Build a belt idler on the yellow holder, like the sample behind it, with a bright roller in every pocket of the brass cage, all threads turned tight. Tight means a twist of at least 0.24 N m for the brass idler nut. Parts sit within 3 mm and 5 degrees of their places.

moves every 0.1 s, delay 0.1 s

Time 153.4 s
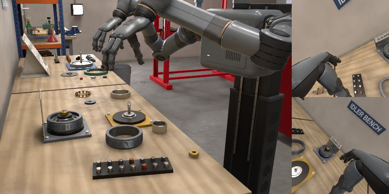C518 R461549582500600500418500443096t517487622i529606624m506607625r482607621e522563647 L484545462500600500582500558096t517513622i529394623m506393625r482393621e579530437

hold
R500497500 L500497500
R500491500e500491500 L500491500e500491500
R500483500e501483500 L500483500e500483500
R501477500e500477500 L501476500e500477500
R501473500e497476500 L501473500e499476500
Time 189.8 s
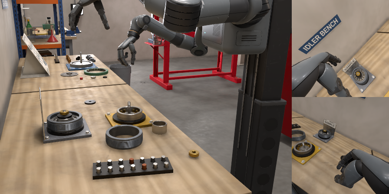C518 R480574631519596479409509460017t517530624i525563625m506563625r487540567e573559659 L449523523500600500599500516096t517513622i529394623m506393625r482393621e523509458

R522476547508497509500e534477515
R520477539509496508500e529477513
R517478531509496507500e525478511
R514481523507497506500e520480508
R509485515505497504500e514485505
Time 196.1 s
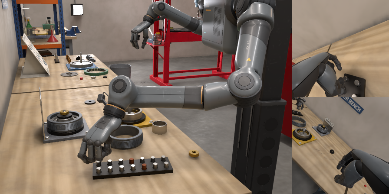C518 R492558657500600500412500453017t517530624i525563625m506563625r487540567e596542668 L465613440501600499558500582011t518473608i526435609m506456575r487460567e570561454

Li500499500r500501500
Li500496502r500500501
hold
L502503499
L504509497
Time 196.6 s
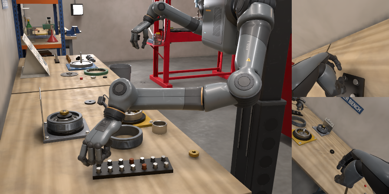C518 R492558657500600500412500453017t517530624i525563625m506563625r487540567e596542668 L465615440500600499558500582010t518472608i526435609m506456574r487460567e570561454

L504512497
L502512499
L500510500
L500507500
L500503500
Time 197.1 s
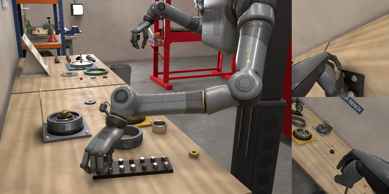C518 R492558657500600500412500453017t517530624i525563625m506563625r487540567e596542668 L466620439501600499558500582010t518472608i526435609m506456574r487460567e571562455

hold
hold
L500500500t500497500i500504500
Lt500495500i500505500
Li500505500
Li500505500
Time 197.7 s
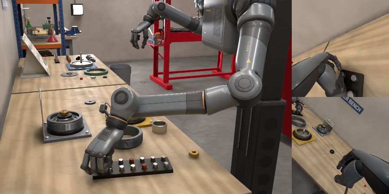C518 R492558657500600500412500453017t517530624i525563625m506563625r487540567e596542668 L466621439500600499558500582006t518470608i525438609m506456574r487460567e571562455

Lt500504500i500505500
Lt500504500i500503500
Lt500499499i500501499r500500499
Li500501498m500500497r500500497
Lt500496499i500502498
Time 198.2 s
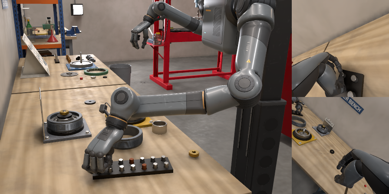C518 R492558657500600500412500453017t517530624i525563625m506563625r487540567e596542668 L466621439500600499558500582004t517471608i525443609m506456574r487460567e571562455

Lm500500497r500500497
Li500502500m500500497r500500497
hold
Lr500499498
L500499500i500502499
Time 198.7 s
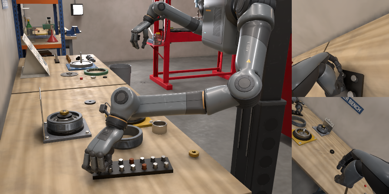C518 R492558657500600500412500453017t517530624i525563625m506563625r487540567e596542668 L466621439500600499558500582002t517468607i525444609m506456570r487460562e571562455

L500492500
L501483501
L502473507500501500500
L504468516500502500500
L507468529500503500500
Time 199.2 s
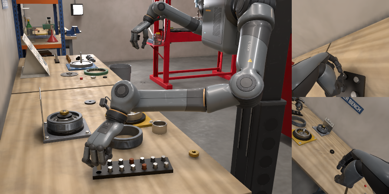C518 R492558657500600500412500453017t517530624i525563625m506563625r487540567e596542668 L467614441500600499558500581001t517468607i525444608m506456569r487459561e572562454

L509472540500503500500e504502501
L510478547500503499500e501504504
L511484550500503499500t501497499i500502499e499506509
L511488552500504499500m500500499e499508512
L512490553500504499500t501496499i500503499r500500499e497509514
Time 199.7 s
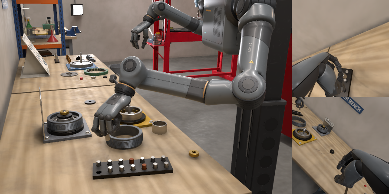C518 R492558657500600500412500453017t517530624i525563625m506563625r487540567e596542668 L471601461500600499562501578001t517468607i525444608m506456569r487459561e573563456

L512492552501503500500m500500498e495509515
L511494553501503500500
L511496552500504499500r500500499
L512497553500504499500t501497499
L512498553500503500500m500500501r500500501
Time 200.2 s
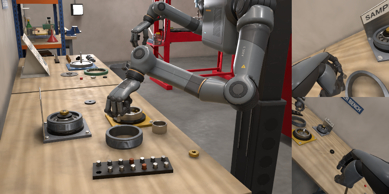C518 R492558657500600500412500453017t517530624i525563625m506563625r487540567e596542668 L478597490500600499568500574001t517468608i525444609m506456567r487459560e571568464

L512500553500504500500r500500501e490507521
L512501553500504500500e489505521
L512502553501504499500e489505525
L511503552501503499500e490505527
L511505551500503500500
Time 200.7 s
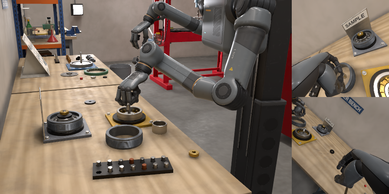C518 R492558657500600500412500453017t517530624i525563625m506563625r487540567e596542668 L484597518500600499572500569001t517468608i525444609m506456568r487459561e566572476

L511507549500503500500
L511508547501504500500
L509509537
L506511526500502500500
L503513513
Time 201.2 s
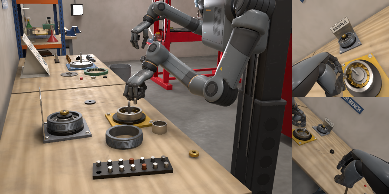C518 R492558657500600500412500453017t517530624i525563625m506563625r487540567e596542668 L490601543500600499576500565001t518468608i525444609m506456568r487459561e562574491

L501512504i500502499e500500499
L501508500
hold
L500500500
hold
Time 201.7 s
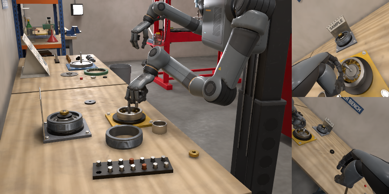C518 R492558657500600500412500453017t517530624i525563625m506563625r487540567e596542668 L491605547500600499577500564001t518468608i525444609m506456568r487459561e562574492

hold
hold
L500501499500500499500
L500502497500500497500
L499503497499500495500
L499505498499500496500
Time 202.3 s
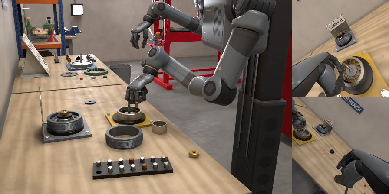C518 R492558657500600500412500453017t517530624i525563625m506563625r487540567e596542668 L490606546502600499577499564001t518468608i525444609m506456568r487459561e562574492

L499506499500500497500
L500505500500500498500
L500505500500500498500
L501505500499500498500
L503505499
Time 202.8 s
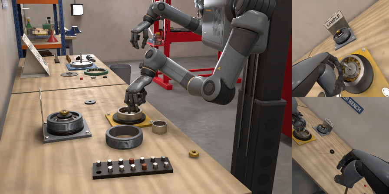C518 R492558657500600500412500453017t517530624i525563625m506563625r487540567e596542668 L490609546508600499576495564001t518468608i525444609m506456568r487459561e562574494

L504504499
L503503499
L501503500
L500503500
L500503500
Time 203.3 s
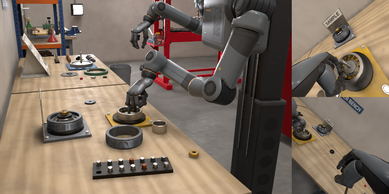C518 R492558657500600500412500453017t517530624i525563625m506563625r487540567e596542668 L492611546509600498576495564001t518468608i525444609m506456568r487459561e562574494

L500503500501500502500
L501503500501500504500
L501503499501500506500
L501503499501500506500
L501502500501500504500
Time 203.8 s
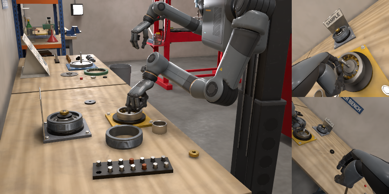C518 R492558657500600500412500453017t517530624i525563625m506563625r487540567e596542668 L492612546504600499577498564001t518468608i525444609m506456568r487459561e564574492

L500501500
hold
hold
Lt500498499
Lt500499500i500501500
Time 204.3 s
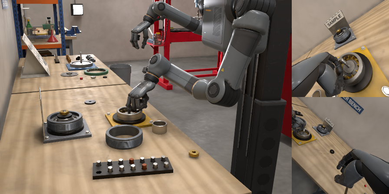C518 R492558657500600500412500453017t517530624i525563625m506563625r487540567e596542668 L492613546500600500577500564001t518468608i525444609m506456568r487459561e565575491

Lt500501500i500499500
L500500500t500502500i500498500
Lt500503500i500497500
Lt500503500i501494500m500500503r500501503
Lt500501500m500500505r500501504
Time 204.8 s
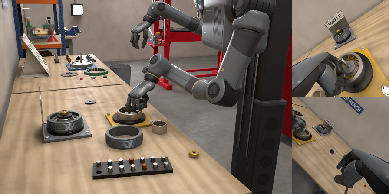C518 R492558657500600500412500453017t517530624i525563625m506563625r487540567e596542668 L492613546500600500577500564004t517469608i525442609m506456568r487459561e565575491

Lt500499500m500500505r500501504
Li500499500r500500503
Lm500500502r500500502
hold
Lr500500501
hold
L500499500t500502500i500498500
L500492499
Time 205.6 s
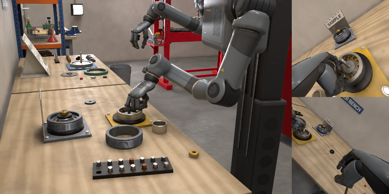C518 R492558657500600500412500453017t517530624i525563625m506563625r487540567e596542668 L492613546500600500577500564006t517470608i525438609m506456574r487460567e565575491

L500485497
L498483484e498498488
L495485469500499500500
L493489456
L492492449500499500500
